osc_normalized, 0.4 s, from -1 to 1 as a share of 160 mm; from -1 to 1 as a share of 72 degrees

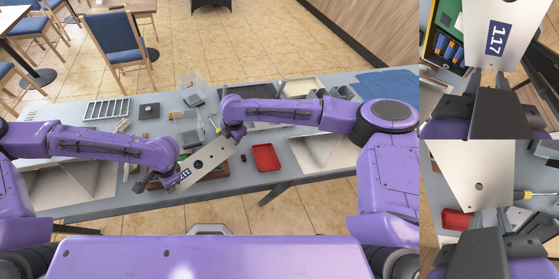R 496 -100 98, 10 -13 -99, 79 62 0, 34. L 300 149 97, -10 12 -99, -79 -62 1, 34. Base. Head 0 57. Camera 120 0 681, 54 0 -84, 0 -100 0

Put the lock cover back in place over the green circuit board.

[-0.170, 0.080, -0.001, 0.000, -0.001, -0.156, 0.28, 0.156, 0.265, -0.002, 0.000, -0.004, -0.161, 0.28, 0.000, 0.000, 0.000, 0.000, 0.000]
